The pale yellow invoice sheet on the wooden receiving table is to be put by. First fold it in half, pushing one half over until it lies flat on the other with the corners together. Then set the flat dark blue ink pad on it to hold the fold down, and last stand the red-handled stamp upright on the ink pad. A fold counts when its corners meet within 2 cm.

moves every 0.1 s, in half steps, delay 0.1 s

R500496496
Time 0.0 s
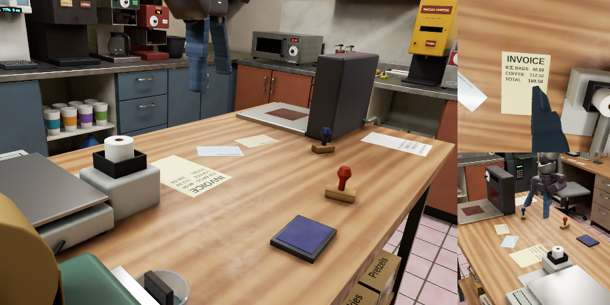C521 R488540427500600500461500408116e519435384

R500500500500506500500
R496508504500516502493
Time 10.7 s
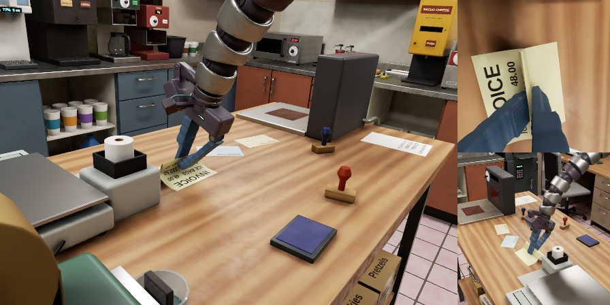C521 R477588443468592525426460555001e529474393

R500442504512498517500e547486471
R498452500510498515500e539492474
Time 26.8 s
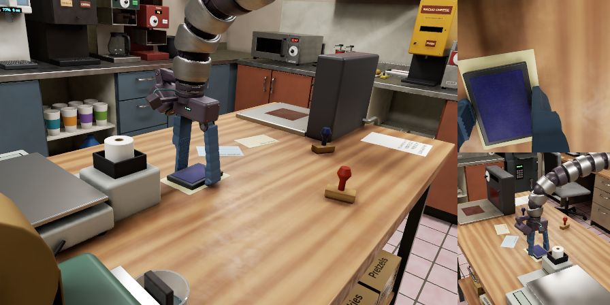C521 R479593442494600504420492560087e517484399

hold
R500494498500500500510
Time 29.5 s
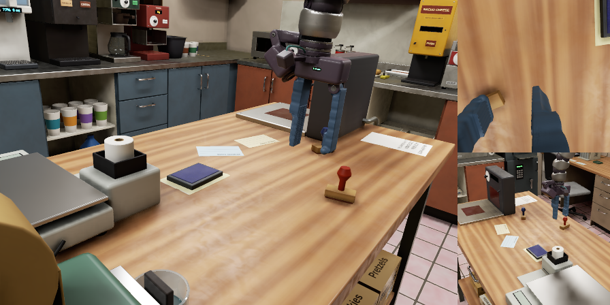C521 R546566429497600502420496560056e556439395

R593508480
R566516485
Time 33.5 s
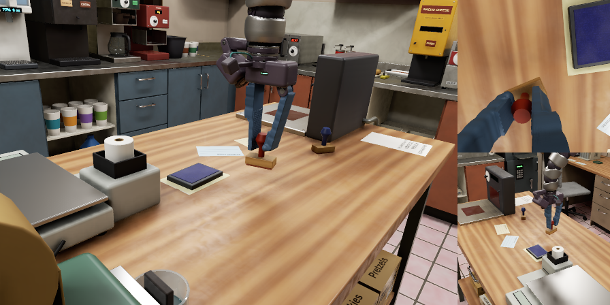C521 R518570432502600500420502560024e535449396

R404496518
R402500516
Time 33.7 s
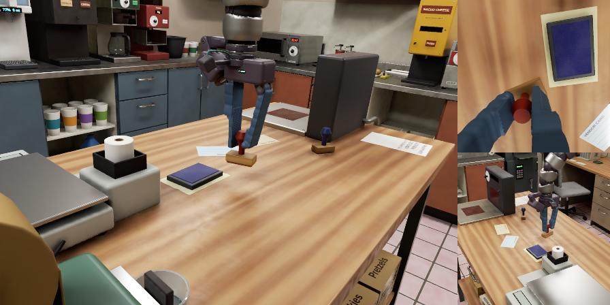C521 R507570434502600499420502560024e528453396

R410510514
R424522512
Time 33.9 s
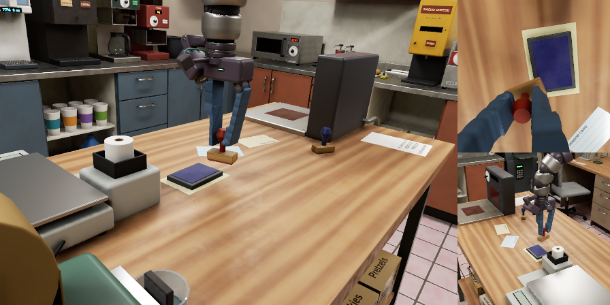C521 R496571436502600499420502560024e522458397

R449526509
R474526503
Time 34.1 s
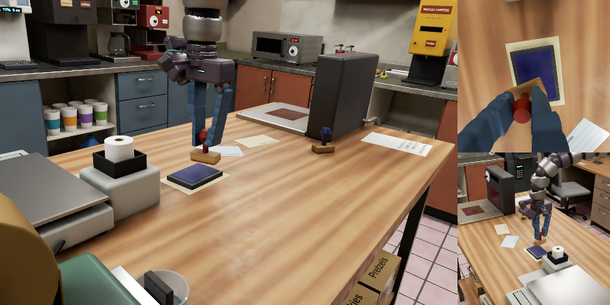C521 R487573437502600499420502560024e518465397

R492514499
hold
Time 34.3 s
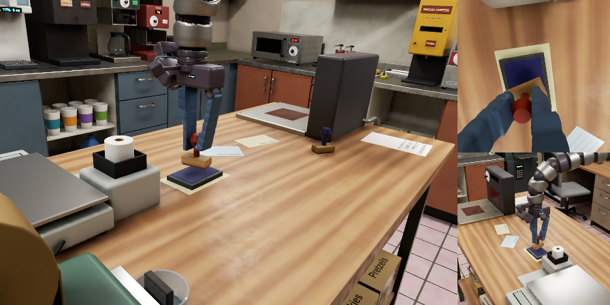C521 R484577438501600500420501560024e516471398

hold
hold
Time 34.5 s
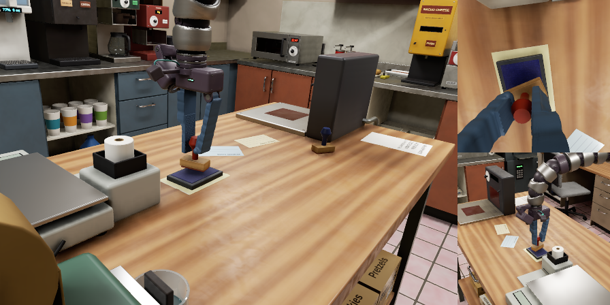C521 R483577438501600500420501560024e516471398

R502506498
R500516498
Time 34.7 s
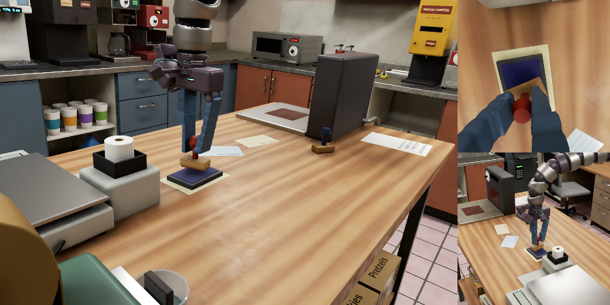C521 R484577438501600500420501560024e516471398

R500516498
R500508498502500500510
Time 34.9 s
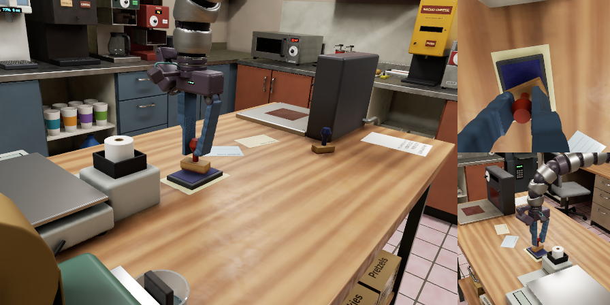C521 R484579438501600500420501560024e516473398

R500502496500500500506
R500502498
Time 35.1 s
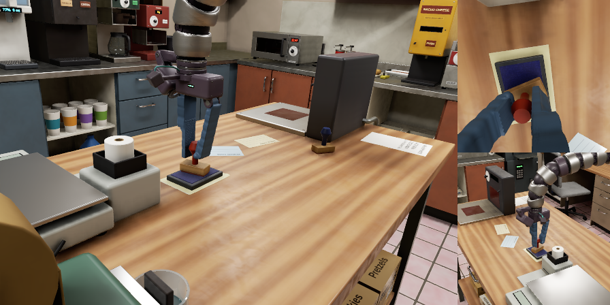C521 R484580438501600500420501560025e516473398

hold
R500494498502500500521
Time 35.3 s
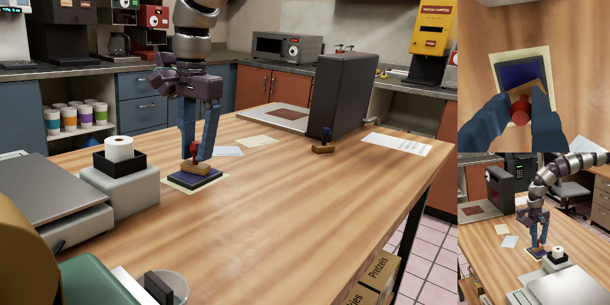C521 R483581438501600500420501560030e516475398

R498494500
R494494503
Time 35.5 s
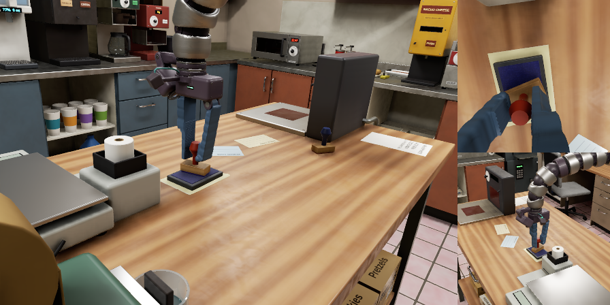C521 R483581438501600500420501560032e516474398

hold
R498496500
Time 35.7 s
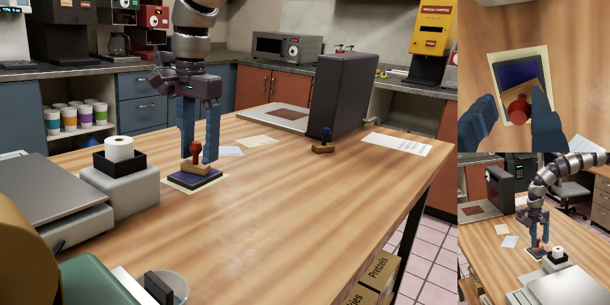C521 R483581439501600500420501560051e515475398

hold
hold
